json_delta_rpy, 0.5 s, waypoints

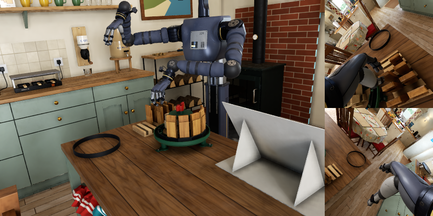R 531 -303 495, 0 0 -100, 100 0 0, 96, tips 15 -12 123, 21 106 124, 4 106 125, -13 107 122, -28 104 102. L 532 -12 158, 0 0 -100, -96 28 0, 20, tips 15 -29 124, 24 -65 125, 7 -64 125, -10 -40 66, -22 -39 59. Base. Camera 1549 895 560, -72 -63 -30, -64 77 -7

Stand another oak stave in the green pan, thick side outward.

{"right": {"position": {"x": 0.1, "y": 0.3, "z": 0.0}, "thumb": {"thumb_x": 0.0, "thumb_y": 0.1, "thumb_z": 0.0}}, "left": {"position": {"x": -0.8, "y": 0.5, "z": -24.3}, "thumb": {"thumb_x": 0.1, "thumb_y": 0.1, "thumb_z": 0.0}, "index": {"index_x": 0.3, "index_y": -0.7, "index_z": 0.0}, "middle": {"middle_x": 0.0, "middle_y": -0.1, "middle_z": 0.0}, "ring": {"ring_x": 0.0, "ring_y": 0.0, "ring_z": -0.3}, "little": {"little_x": 0.3, "little_y": 0.1, "little_z": -0.6}}}
